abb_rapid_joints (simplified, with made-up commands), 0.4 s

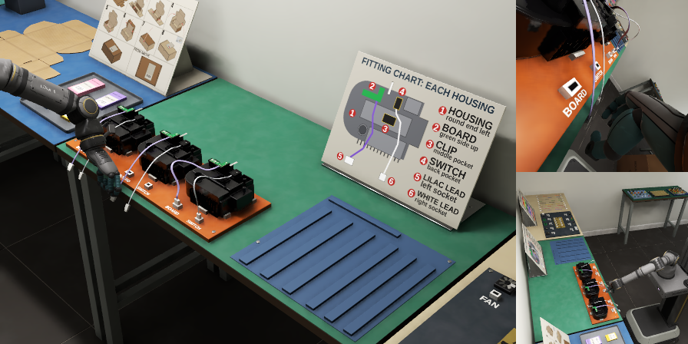R joints -35 65 -38 80 -1 60 102, 504 -31 -3, -16 -2 -99, -6 -100 3, 15, tips 14 20 91, 14 59 92, 5 37 62. Torso joints 550. Base. Camera -292 -1432 1079, 57 61 -55, 73 -69 -1
MoveAbsJ [-35.2,64.7,-37.9,80.1,-1.3,60.2,101.9], v10, fine, tool0;
g_MoveTo 15.3;
Set_thumb [14.3,20.1,90.8];
Set_index [13.9,59.2,91.8];
Set_middle [5.4,36.8,62.0];
Set_torso [550.0];
Set_base [0.0,0.0,0.0];

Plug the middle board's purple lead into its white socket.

MoveAbsJ [-31.8,67.1,-36.1,76.5,0.7,59.5,101.2], v50, fine, tool0;
g_MoveTo 15.1;
Set_thumb [14.2,19.9,90.8];
Set_index [13.6,59.2,91.8];
Set_middle [5.4,36.9,62.0];
Set_base [-0.1,0.1,0.0];
